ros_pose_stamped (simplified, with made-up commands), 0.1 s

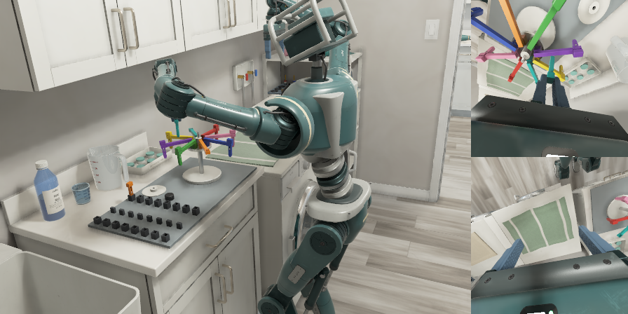R 345 -331 419, 0 0 -100, 0 100 0, 110. L 501 154 262, 21 -34 -92, 86 51 0, 13. Base. Camera -471 1254 680, 51 -77 -37, -85 -53 -6
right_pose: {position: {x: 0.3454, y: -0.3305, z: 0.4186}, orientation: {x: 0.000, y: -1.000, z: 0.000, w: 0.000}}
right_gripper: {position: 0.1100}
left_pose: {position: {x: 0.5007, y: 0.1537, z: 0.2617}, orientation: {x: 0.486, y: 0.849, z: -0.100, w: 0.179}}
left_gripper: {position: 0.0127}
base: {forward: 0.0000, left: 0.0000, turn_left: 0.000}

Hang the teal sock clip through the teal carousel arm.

right_pose: {position: {x: 0.3456, y: -0.3308, z: 0.4186}, orientation: {x: 0.000, y: -1.000, z: 0.000, w: 0.000}}
left_pose: {position: {x: 0.5191, y: 0.0872, z: 0.2613}, orientation: {x: 0.419, y: 0.885, z: -0.090, w: 0.184}}
left_gripper: {position: 0.0000}
base: {forward: -0.0001, left: 0.0001, turn_left: 0.000}
